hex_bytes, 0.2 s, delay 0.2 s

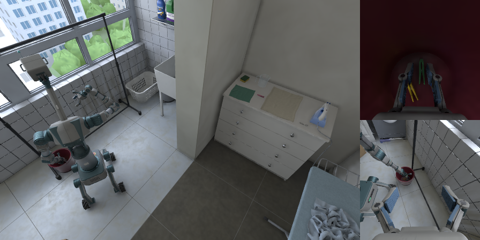R -1103 1310 1421, -76 57 -30, -48 -19 85, 96. L -1456 2077 1154, -21 91 37, 87 -1 50, 31. Base. Camera 2117, 0 75 67, 100 0 0

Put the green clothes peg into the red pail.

80080080080080080000089F7FE6A1800800800993800800800
